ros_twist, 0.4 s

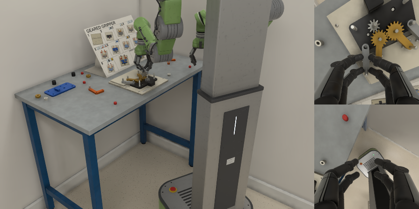R 344 -144 89, 0 0 -100, -59 -81 0, 36, tips 19 -26 147, 18 26 146, -18 26 147, -18 -26 147. L 484 145 53, -2 0 -100, 5 100 0, 9, tips 18 10 146, 18 -15 146, -18 -13 146, -18 13 146. Base. Camera -1126 855 776, 79 -39 -48, -45 -90 -1

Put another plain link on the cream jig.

right_twist: {linear: {x: 0.000, y: 0.000, z: 0.000}, angular: {x: 0.00, y: 0.00, z: 0.00}}
right_gripper: {position: 0.036}
right_thumb: {thumb_x: 0.000, thumb_y: 0.000, thumb_z: 0.000}
right_index: {index_x: 0.000, index_y: 0.000, index_z: 0.000}
right_middle: {middle_x: 0.000, middle_y: 0.000, middle_z: 0.000}
right_ring: {ring_x: 0.000, ring_y: 0.000, ring_z: 0.000}
left_twist: {linear: {x: 0.000, y: 0.000, z: -0.025}, angular: {x: 0.00, y: 0.00, z: 0.00}}
left_gripper: {position: 0.000}
left_thumb: {thumb_x: 0.000, thumb_y: 0.000, thumb_z: 0.000}
left_index: {index_x: 0.000, index_y: 0.000, index_z: 0.000}
left_middle: {middle_x: 0.000, middle_y: 0.000, middle_z: 0.000}
left_ring: {ring_x: 0.000, ring_y: 0.000, ring_z: 0.000}
cmd_vel: {linear: {x: 0.000, y: 0.000}, angular: {z: 0.000}}
